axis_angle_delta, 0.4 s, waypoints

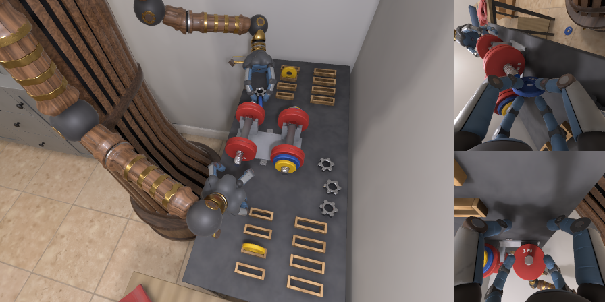R 439 -208 852, 1 67 -74, -71 53 47, 102, tips 0 -61 179, 61 0 179, 0 61 179, -61 0 179. L 455 185 869, 19 -79 -58, -78 23 -58, 42, tips 0 31 179, 31 0 179, 0 -31 179, -31 0 179. Base. Camera 583 -547 1621, -21 50 -84, 96 26 -9

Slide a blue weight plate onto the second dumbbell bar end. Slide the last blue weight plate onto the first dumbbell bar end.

right position: 0.0 0.0 0.0; gripper: 10.3; thumb: 0.0 0.0 -0.1; index: 0.0 0.0 0.0; middle: 0.0 0.0 0.0; ring: 0.0 0.1 0.0
left position: 0.0 0.0 0.0; gripper: 1.8; thumb: 0.0 -1.0 -0.2; index: -1.2 0.0 -0.3; middle: 0.0 1.1 -0.2; ring: 1.2 0.0 -0.3
base: 0.0 0.0 0.0
